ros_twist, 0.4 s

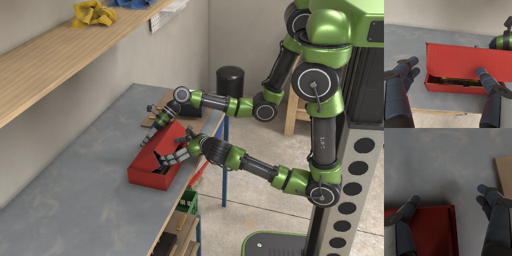R 669 -159 71, 58 -11 -80, -18 -98 0, 110, tips 0 -64 146, 12 63 147, -12 63 147. L 526 48 157, 90 -17 -41, -18 -98 0, 110, tips 0 64 145, 12 -63 146, -12 -63 147. Base. Camera 265 1180 1026, 13 -82 -55, -99 -14 -2

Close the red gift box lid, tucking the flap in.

right_twist: {linear: {x: 0.000, y: -0.002, z: 0.004}, angular: {x: -0.04, y: -0.21, z: -0.01}}
right_gripper: {position: 0.111}
right_thumb: {thumb_x: 0.000, thumb_y: 0.000, thumb_z: 0.000}
right_index: {index_x: 0.000, index_y: 0.000, index_z: 0.000}
right_middle: {middle_x: 0.000, middle_y: 0.000, middle_z: 0.000}
left_twist: {linear: {x: 0.032, y: -0.006, z: -0.055}, angular: {x: 0.01, y: 0.01, z: 0.00}}
left_gripper: {position: 0.111}
left_thumb: {thumb_x: 0.000, thumb_y: 0.000, thumb_z: 0.000}
left_index: {index_x: 0.000, index_y: 0.000, index_z: 0.000}
left_middle: {middle_x: 0.000, middle_y: 0.000, middle_z: 0.000}
cmd_vel: {linear: {x: 0.000, y: 0.000}, angular: {z: 0.000}}
